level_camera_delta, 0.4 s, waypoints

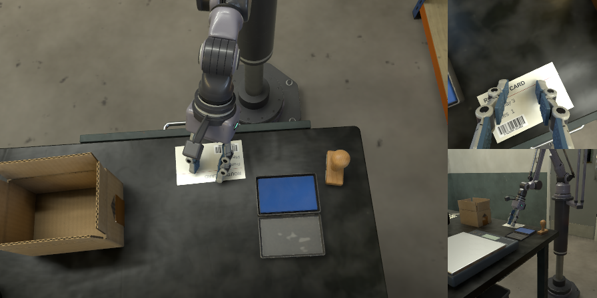R -74 729 228, -15 90 -40, -93 0 36, 40. Camera 751, -6 94 34, 100 6 0

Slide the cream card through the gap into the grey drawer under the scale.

R501504526501504500499
